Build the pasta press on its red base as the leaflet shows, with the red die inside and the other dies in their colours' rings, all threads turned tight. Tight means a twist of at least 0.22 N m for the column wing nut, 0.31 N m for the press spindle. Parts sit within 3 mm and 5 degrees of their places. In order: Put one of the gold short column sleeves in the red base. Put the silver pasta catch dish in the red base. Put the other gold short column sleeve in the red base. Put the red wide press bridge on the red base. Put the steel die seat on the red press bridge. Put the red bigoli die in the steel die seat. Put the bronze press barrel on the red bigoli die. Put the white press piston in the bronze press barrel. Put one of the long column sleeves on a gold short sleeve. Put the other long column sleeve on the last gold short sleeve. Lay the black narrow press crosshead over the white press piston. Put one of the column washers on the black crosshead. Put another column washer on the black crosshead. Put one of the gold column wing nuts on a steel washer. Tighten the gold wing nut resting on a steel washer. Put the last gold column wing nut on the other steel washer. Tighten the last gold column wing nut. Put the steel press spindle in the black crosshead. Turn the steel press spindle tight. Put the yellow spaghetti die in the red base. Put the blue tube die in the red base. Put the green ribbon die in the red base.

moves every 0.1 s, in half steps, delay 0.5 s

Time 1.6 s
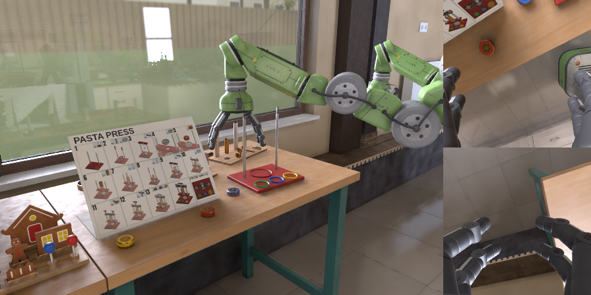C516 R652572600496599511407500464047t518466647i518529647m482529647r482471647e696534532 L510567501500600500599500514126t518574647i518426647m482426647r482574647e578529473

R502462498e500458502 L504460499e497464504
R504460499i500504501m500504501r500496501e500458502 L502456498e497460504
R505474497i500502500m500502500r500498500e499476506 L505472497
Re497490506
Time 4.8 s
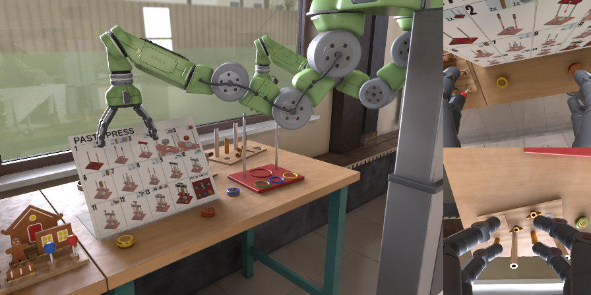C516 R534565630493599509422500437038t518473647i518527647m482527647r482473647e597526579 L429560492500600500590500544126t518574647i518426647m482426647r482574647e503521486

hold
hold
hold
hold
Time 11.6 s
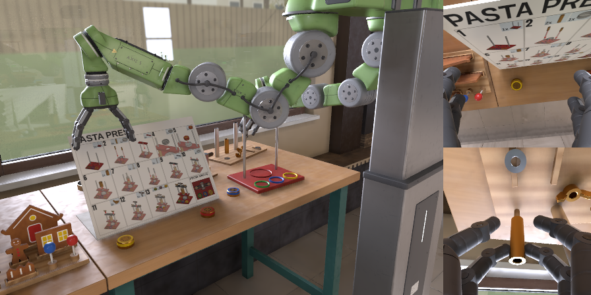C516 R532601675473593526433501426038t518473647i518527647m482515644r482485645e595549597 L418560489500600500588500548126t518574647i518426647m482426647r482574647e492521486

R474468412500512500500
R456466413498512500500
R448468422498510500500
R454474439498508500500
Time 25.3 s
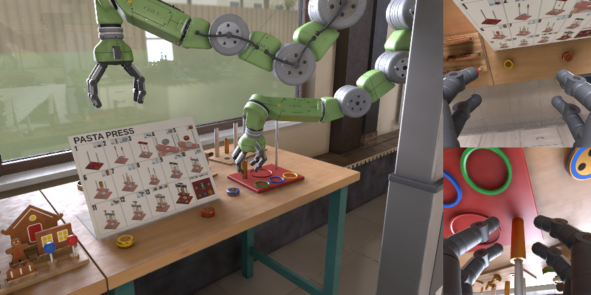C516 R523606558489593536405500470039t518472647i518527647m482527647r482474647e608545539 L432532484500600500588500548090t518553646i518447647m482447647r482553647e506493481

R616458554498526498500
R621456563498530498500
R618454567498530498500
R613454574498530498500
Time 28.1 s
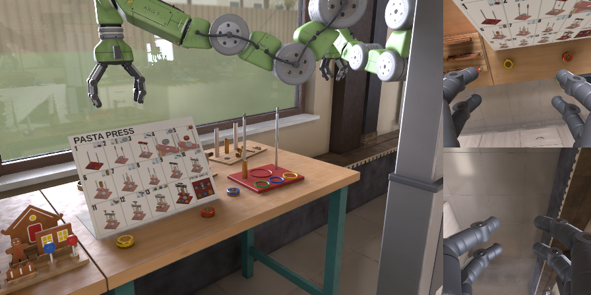C516 R634534671521596516440500580039t518472647i518527647m482527646r482473646e636509594 L432532484500600500588500548090t518553646i518447647m482447647r482553647e505493481

hold
hold
hold
R502502500 L506496501
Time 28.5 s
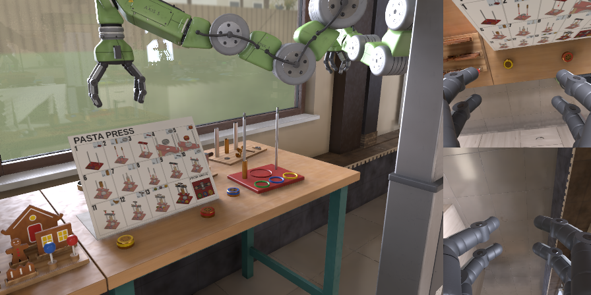C516 R639530678522596514445500583039t518472647i518527647m482527646r482473646e637504601 L432531484500600500588500548090t518553646i518447647m482447647r482553647e506493481

R502504500
L506496499
hold
hold
hold
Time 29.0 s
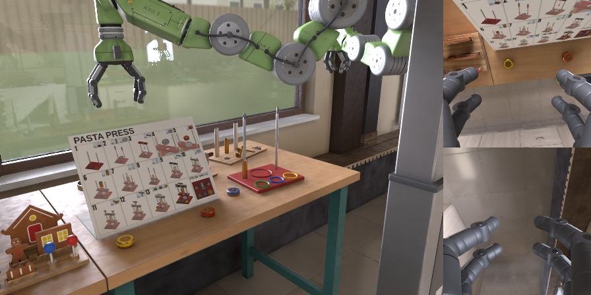C516 R639530678522596515445500583039t518472647i518527647m482527646r482473646e637505601 L432532484500600500588500548090t518553646i518447647m482447647r482553647e506493481

B501501500
B506506500
B514514500
B523523500
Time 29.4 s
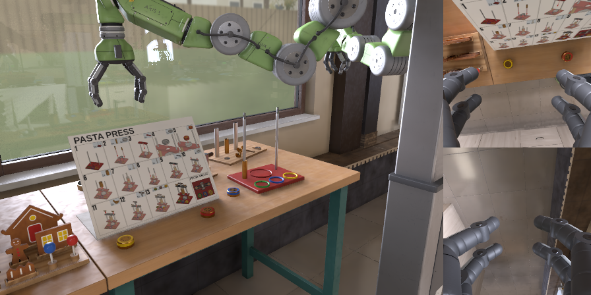C516 R639531678522596515445500583039t518472647i518527647m482527646r482473646e637505601 L433531484500600500588500548090t518553646i518447647m482447647r482553647e506493481

B530531500
B537537500
B542542500
B546546501
B548549501
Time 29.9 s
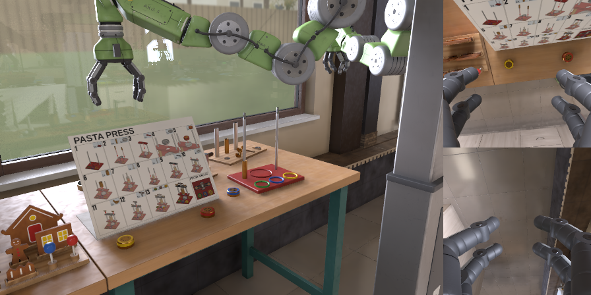C516 R636531679522596515445499583039t518472647i518527647m482527646r482473646e630505602 L430530484499600500588501548090t518553646i518447647m482447647r482553647e499493482

B550550500
B550550500
B548548500
B545545500
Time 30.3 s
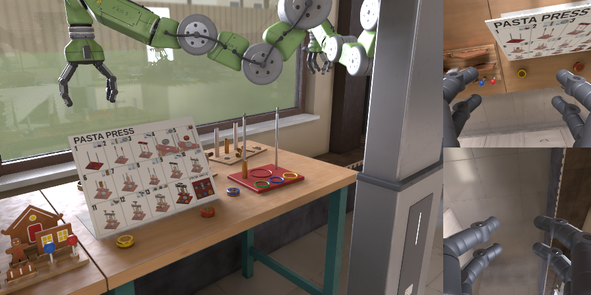C516 R612531681522596515445500583039t518472647i518527647m482527646r482473646e607505605 L406531487500600500588500548090t518553646i518447647m482447647r482553647e476493485

B540540500
B535535501
B528529501
B521521500
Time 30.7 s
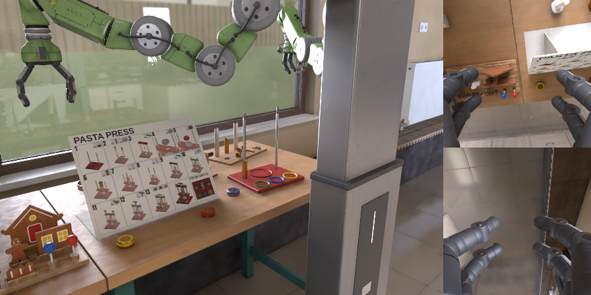C516 R583531685522596515445500583039t518472647i518527647m482527646r482473646e578505608 L377531490500600500588500548090t518553646i518447647m482447647r482553647e447493488

B512512500
hold
hold
hold
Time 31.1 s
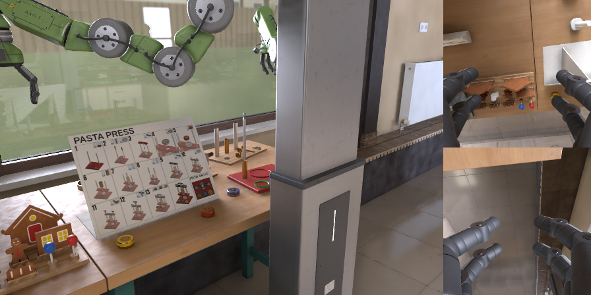C516 R559531687523596515445500583039t518472647i518527647m482527646r482473646e557505610 L354532492500600500588500548090t518553646i518447647m482447647r482553647e427493490

hold
hold
hold
hold
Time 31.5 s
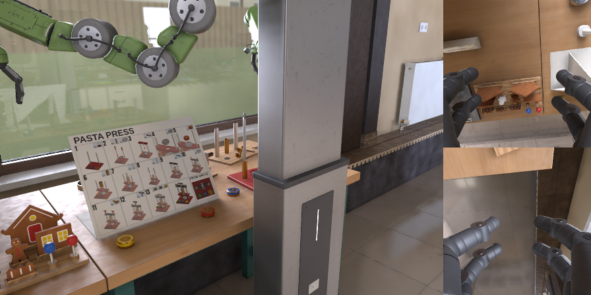C516 R554531688523596515445500583039t518472647i518527647m482527646r482473646e553505610 L348532493500600500588500548090t518553646i518447647m482447647r482553647e422493490

hold
hold
hold
L521512518500504500500
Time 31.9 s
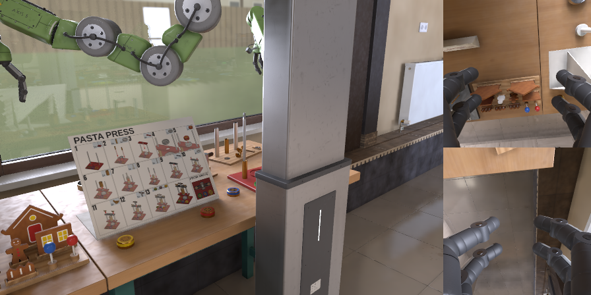C516 R555531688522596515445500583039t518472647i518527647m482527646r482473646e553505611 L349531493500600500588500548090t518553646i518447647m482447647r482553647e422493491

L534532538500508500500
R500500500 L546558563500514500500
L550574576500516500500
L551588584500518500500e547562534
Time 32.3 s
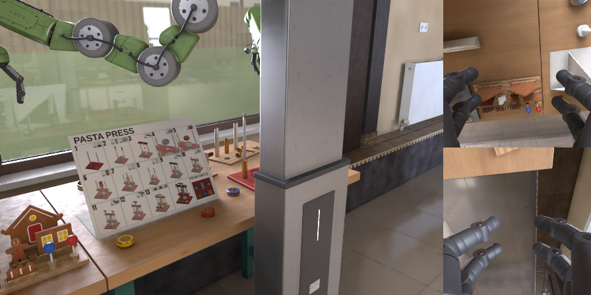C516 R554530688522596515445500583039t518472647i518527647m482527646r482473646e553505611 L348531493500600500588500548090t518553646i518447647m482447647r482553647e422493490

L546592587500520500500e545552534
L542594586500520500500
L540596586500520500500
L536596585500520500500
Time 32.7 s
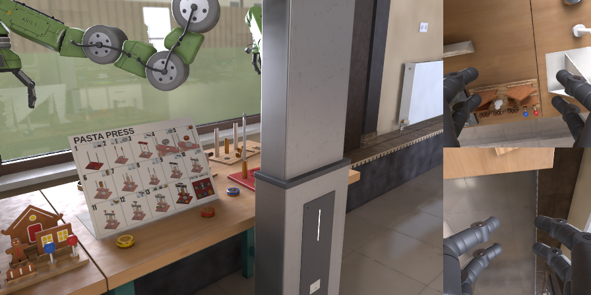C516 R554531688522596515445500583039t518472647i518527647m482527646r482473646e553505611 L355540502500600500591500542090t518553646i518447647m482447647r482553647e430502495

L532598587500518500500
L528598588502518500500
L525600590502520500500
L519596589502520500500
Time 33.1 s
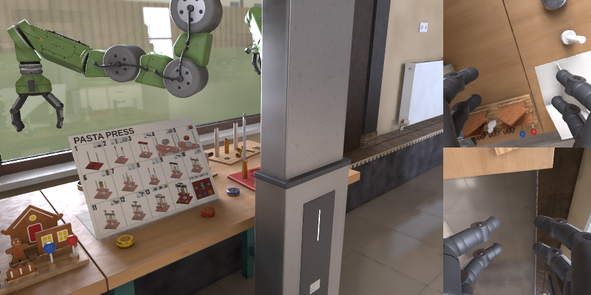C516 R554531688522596515445500583039t518472647i518527647m482527646r482473646e553505611 L364559520499600499596501529090t518553646i518447647m482447647r482553647e438514502

L515598588502520500500
L512594585502518500500
L510590575502516500500
L505572554504514503500
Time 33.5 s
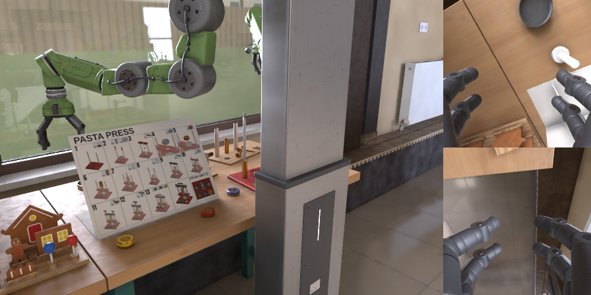C516 R554531688522596515445500583039t518472647i518527647m482527646r482473646e553505611 L370579538500600499599500516090t518553646i518447647m482447647r482553647e441524509

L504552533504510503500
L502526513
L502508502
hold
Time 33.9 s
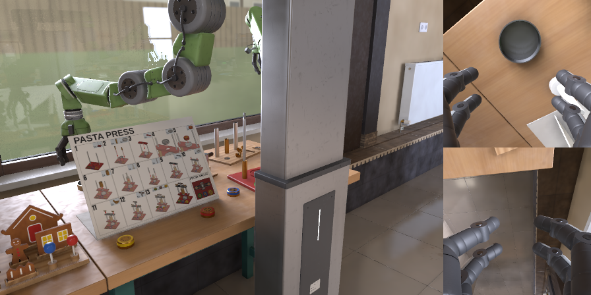C516 R554531688522596515445500583039t518472647i518527647m482527646r482473646e553505611 L373599556501600499600499502090t518553646i518447647m482447647r482553647e439528518

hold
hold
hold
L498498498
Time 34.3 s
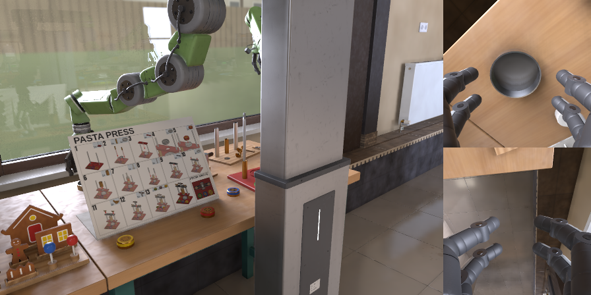C516 R554531688522596515445500583039t518472647i518527647m482527646r482473646e553505611 L374609562500600500600500496090t518553646i518447647m482447647r482553647e438529521

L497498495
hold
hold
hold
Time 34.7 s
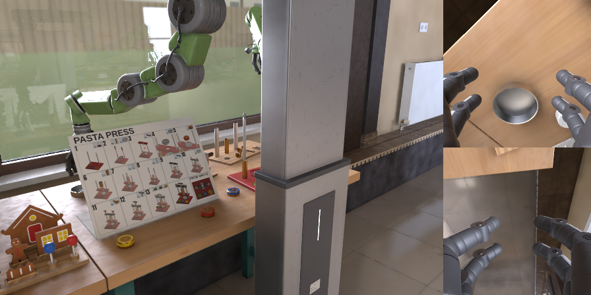C516 R554531688522596515445500583039t518472647i518527647m482527646r482473646e553505611 L374609562500600500600500496090t518553646i518447647m482447647r482553647e438529521

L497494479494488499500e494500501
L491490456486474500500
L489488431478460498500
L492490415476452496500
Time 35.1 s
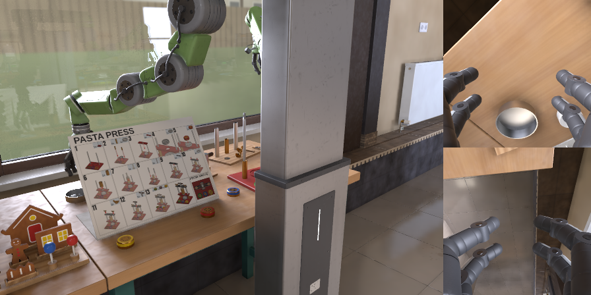C516 R554531688522596515445500583039t518472647i518527647m482527646r482473646e553505611 L373609562500600500600500496090t518553646i518447647m482447647r482553647e437529521

L501494413477452494500
L507496424481458493500
L509506449487466494500
L507516469490476496500
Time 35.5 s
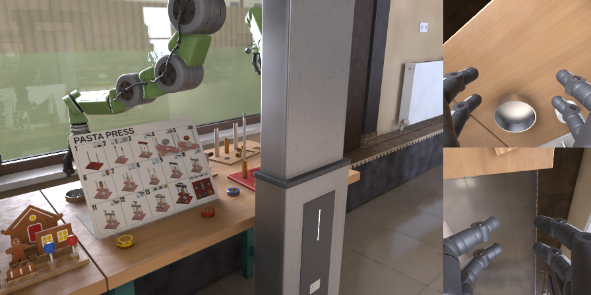C516 R554531688522596515445500583039t518472647i518527647m482527646r482473646e553505611 L372608557500600494600500508090t518553646i518447647m482447647r482553647e436528520

L506514487
L503504494498496500500
hold
L502498498
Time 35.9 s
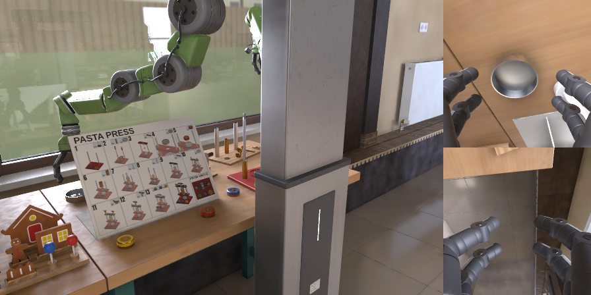C516 R554531688522596515445500583039t518472647i518527647m482527646r482473646e553505611 L372607540509598481592500539090t518553646i518447647m482447647r482553647e433526517

L502502498
L500524498
L501546496
L500552498
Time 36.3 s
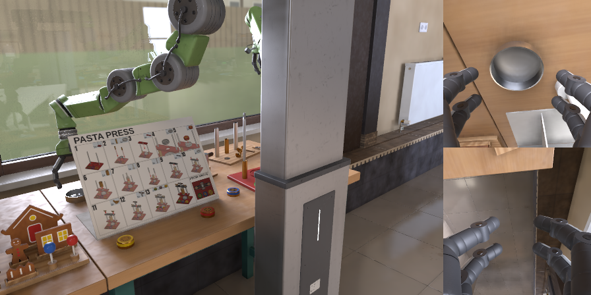C516 R554531688522596515445500583039t518472647i518527647m482527646r482473646e553505611 L373609538511597479588500547090t518553646i518447647m482447647r482553647e432525517

L500542498
L502524498
hold
L502498498
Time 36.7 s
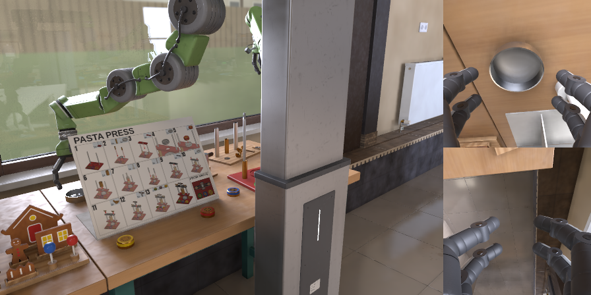C516 R554531688522596515445500583039t518472647i518527647m482527646r482473646e553505611 L373613538512597478588500547090t518553646i518447647m482447647r482553647e430526518

hold
L502498498500502500500
hold
hold
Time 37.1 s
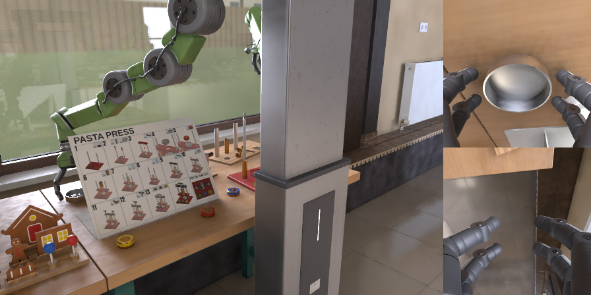C516 R554531688522596515445500583039t518472647i518527647m482527646r482473646e553505611 L373620538512597478588500547090t518553646i518447647m482447647r482553647e428527519

Lt500497501i500502500m500502500r500498500
Lt500491501i500508500m500507500r500493500
Lt500488500i500511500m500511500r500489500
Li500511500m500511500r500489500
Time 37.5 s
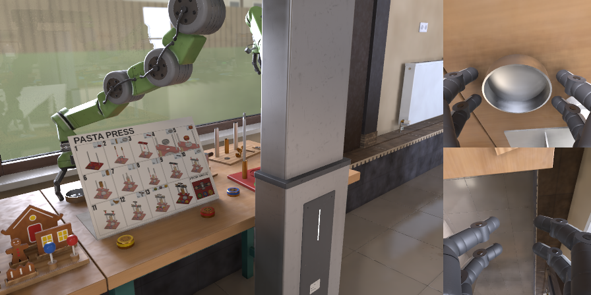C516 R554531688522596515445500583039t518472647i518527647m482527646r482473646e553505611 L373620538511597478589500546090t518553646i518447647m482447647r482553647e428527519

Li500512500m500511500r500489500
Lt500509500i500505500m500499500r500495500
Lt500505500m500503500
Lt500496500i500513498m500514498r500486498
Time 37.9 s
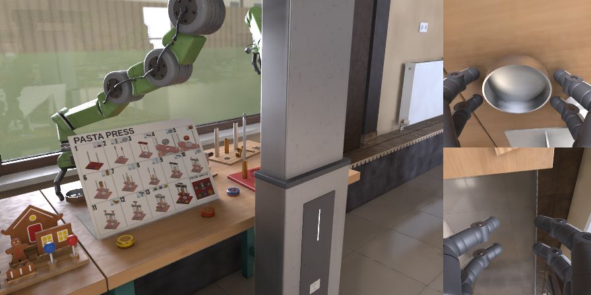C516 R554531688522596515445500583039t518472647i518527647m482527646r482473646e553505611 L373620538511597478589500546077t518545647i518452647m482452647r482548647e428527519

Lt500484499i500524496m500525496r500476496
Lt500483498i500527495m500527495r500472494
hold
Li500524495r500471494
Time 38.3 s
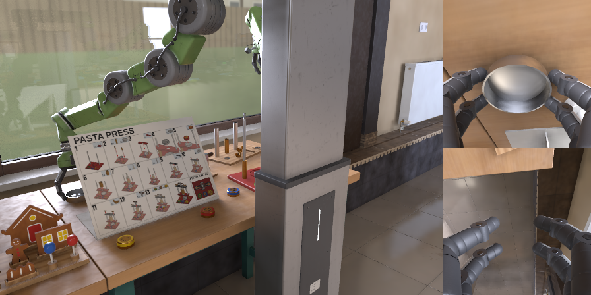C516 R554531688522596515445500583039t518472647i518527647m482527646r482473646e553505611 L373620538511597478589500546075t518548647i518457647m482456647r482542647e428527519

hold
Lr500472494
hold
hold
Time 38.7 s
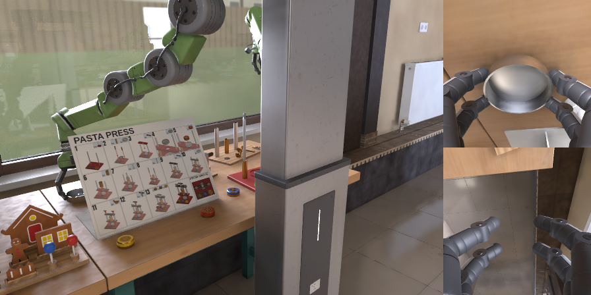C516 R554531688522596515445500583039t518472647i518527647m482527646r482473646e553505611 L373620538511597478589500546067t519543646i518460646m482460647r482542647e428527519

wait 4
L504476499500506500500
L506450501500516500500
L511420508500532500500e538502492
L516398513500544500500
L527384521500554500500
L540384527498558500500
L557388534498558498500
L569396536498558498500
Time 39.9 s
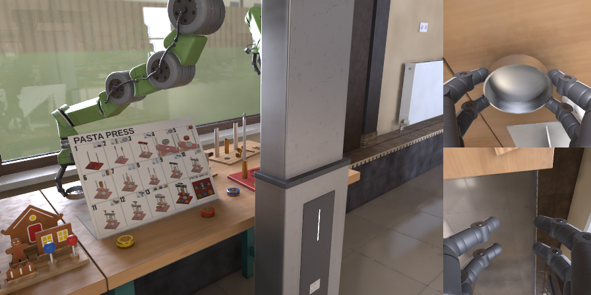C516 R554531688522596515445500583039t518472647i518527647m482527646r482473646e553505611 L373614538509597478592500539067t519543646i518460646m482460647r482542647e434528517

L575408533498556498500
L573418527498552498500
L558436518498540498500
L541454509500528498500e525492496
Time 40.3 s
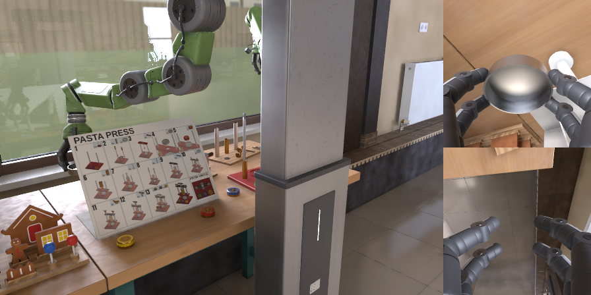C516 R554531688522596515445500583039t518472647i518527647m482527646r482473646e553505611 L379591543499597476600501502067t519543646i518460646m482460647r482542647e446526516

L522476504500516498500e510498500
Le499498504
L500500498498500498500
hold
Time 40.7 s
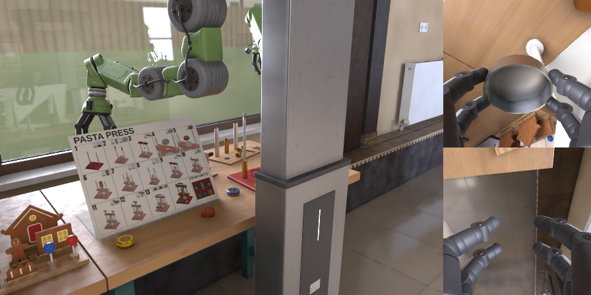C516 R554531688522596515445500583039t518472647i518527647m482527646r482473646e553505611 L393573549490597478593501465067t519543646i518460646m482460647r482542647e458523513

hold
hold
B500493500
B498480500
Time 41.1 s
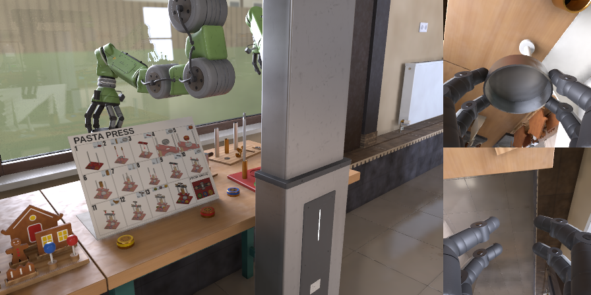C516 R554531688522596515445500583039t518472647i518527647m482527646r482473646e553505611 L397568551489597479590501455067t519543646i518460646m482460647r482542647e460523513

B497466501
B496455501
B496449500
B496448500
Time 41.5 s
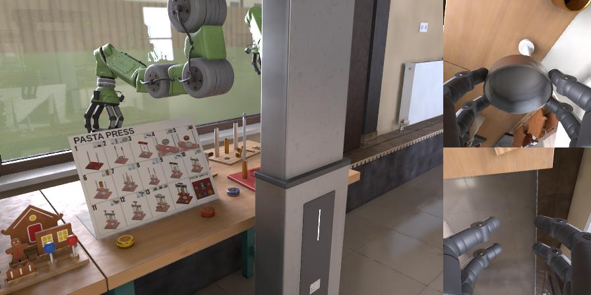C516 R554531688522596515445500583039t518472647i518527647m482527646r482473646e553505611 L397569551489597478590500456067t519543646i518460646m482460647r482542647e460523513

B496452500
B497461501
B498474500
B499488500
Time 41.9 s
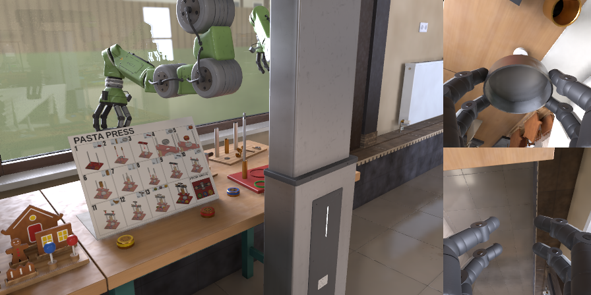C516 R565530695523596515444500583039t518472647i518527647m482527646r482473646e567505621 L408569558490597478590500456067t519543646i518460646m482460647r482542647e474523522

hold
hold
hold
hold
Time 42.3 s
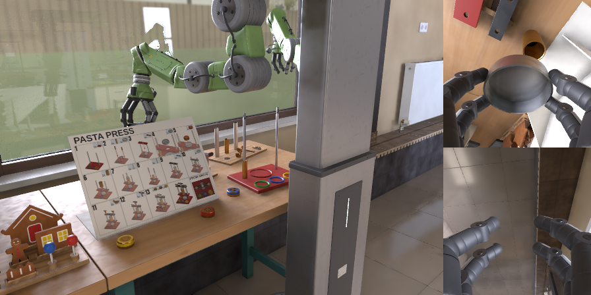C516 R583532708521597515444500583039t518472647i518527647m482527646r482473646e580505629 L426568570489597478590500456067t519543646i518460646m482460647r482542647e488523532

hold
hold
hold
hold
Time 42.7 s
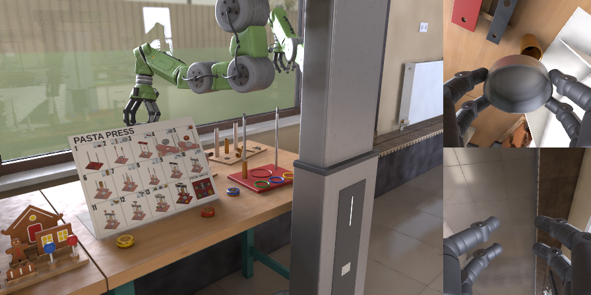C516 R582530707522596515444500583039t518472647i518527647m482527646r482473646e581505630 L425569569490597478590500456067t519543646i518460646m482460647r482542647e488523532

hold
hold
L526506515500508500500
L555512536500520500500
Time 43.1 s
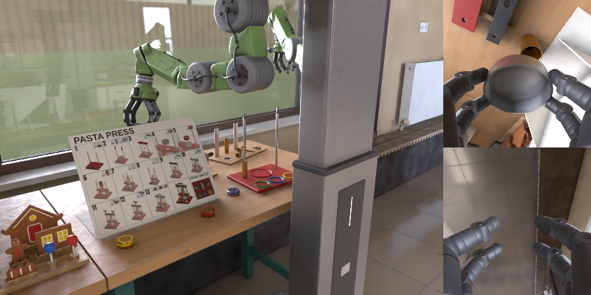C516 R583531708522596515444500583039t518472647i518527647m482527646r482473646e581505630 L426568570489597478590500456067t519543646i518460646m482460647r482542647e489523532

L586520555502540500500
L602524566502556498500
L616530569502566498500
L621532563500568498500
